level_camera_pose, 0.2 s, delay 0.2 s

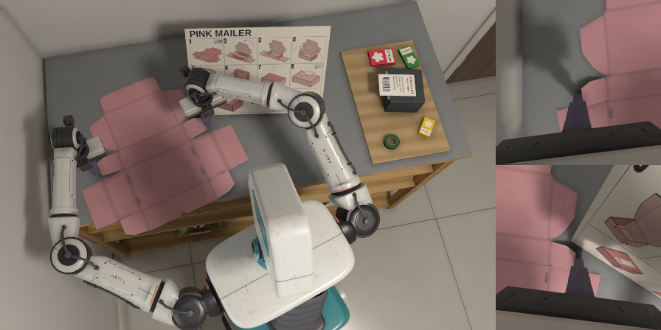R -127 1341 604, 1 100 -1, 90 0 44, 0. L -469 1342 439, -2 100 -1, 90 2 44, 0. Base. Camera 1373, 0 95 32, 100 0 0
R468835401501600499590500544000 L383835360498600499590502544000 B500500500

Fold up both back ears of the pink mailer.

R467832400500600499590500544000 L384832361499600500590501544000
